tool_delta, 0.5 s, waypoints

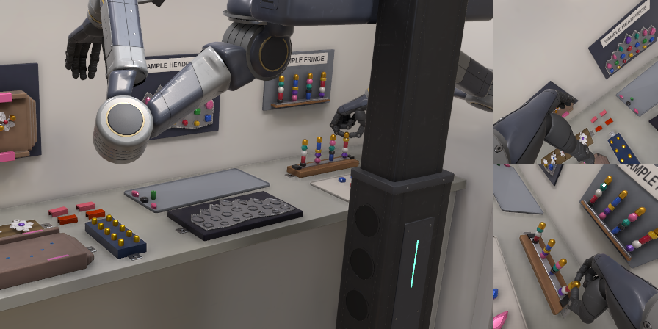R 320 532 1919, -4 100 1, -93 -4 37, 3, tips 17 33 106, 19 59 108, 6 44 69, -10 40 61, -21 39 55. L -283 284 1377, 0 100 0, 57 0 -82, 96, tips 15 12 123, 21 -106 124, 4 -106 125, -13 -107 122, -28 -104 102. Base. Camera 1434, 2 31 95, 100 -6 0

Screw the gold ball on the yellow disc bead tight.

R502498500499496591497t501505498i501494497m501500495r500501497l500501497 L500499500 B500500500
